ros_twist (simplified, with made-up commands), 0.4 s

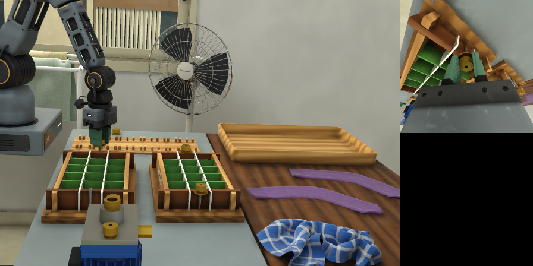R 349 -107 104, 0 0 -100, 55 84 0, 26. Base. Camera 534 -1605 563, 8 96 -27, 100 -6 7

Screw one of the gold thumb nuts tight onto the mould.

twist: {linear: {x: -0.002, y: 0.001, z: -0.018}, angular: {x: 0.01, y: 0.01, z: 0.00}}
gripper: {position: 0.020}
cmd_vel: {linear: {x: 0.000, y: 0.000}, angular: {z: 0.000}}
